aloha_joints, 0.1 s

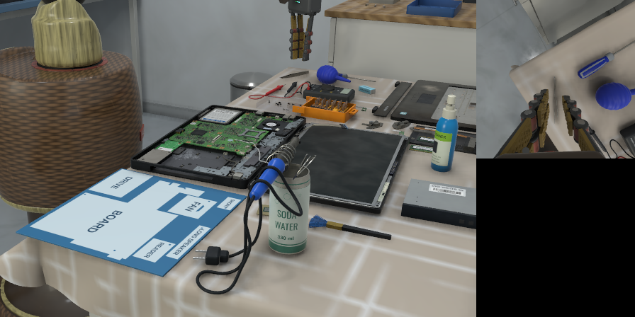R joints -25 40 8 83 0 49 -12, 645 293 69, -1 0 -100, 60 -80 -1, 24. Torso joints 89. Base. Camera 416 -1443 457, 2 92 -39, 100 -2 1
[-0.442, 0.697, 0.143, 1.444, 0.006, 0.860, -0.207, 0.18, 0.089, 0.000, 0.000, 0.000]

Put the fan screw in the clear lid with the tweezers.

[-0.442, 0.704, 0.147, 1.443, 0.006, 0.850, -0.204, 0.18, 0.089, 0.000, 0.000, 0.000]
